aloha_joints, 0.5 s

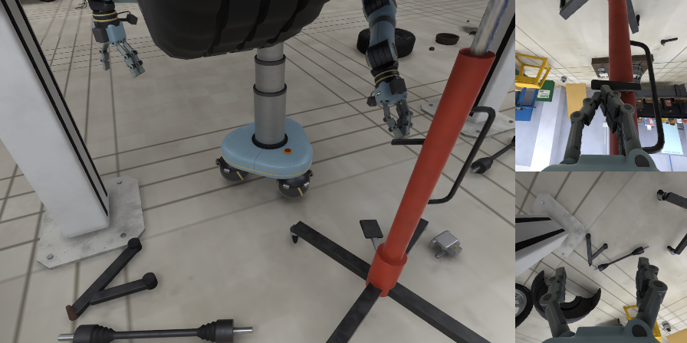R joints 52 0 52 0 -102 0, 627 -243 838, 0 0 -100, 0 100 0, 104. L joints 7 34 79 3 -45 43, 530 584 745, 60 43 -67, -57 82 1, 0. Torso joints 431. Camera 1318 521 1206, -70 -32 -64, -40 92 -2
[0.118, 0.594, 1.371, 0.056, -0.785, 0.745, 0.00, 0.905, 0.002, 0.914, 0.001, -1.776, 0.000, 1.00, 0.431]

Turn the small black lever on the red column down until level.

[0.131, 0.575, 1.321, 0.050, -0.739, 0.740, 0.00, 0.913, -0.003, 0.897, -0.003, -1.769, 0.001, 1.00, 0.430]
